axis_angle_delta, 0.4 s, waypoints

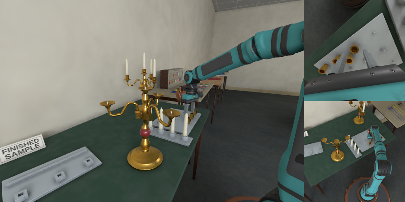R 600 -100 94, 0 0 -100, 0 100 0, 52. Base. Camera 67 605 411, 77 -58 -28, -60 -80 1

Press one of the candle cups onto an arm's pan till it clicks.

position: 0.1 0.0 -5.5
base: 0.0 0.0 0.0
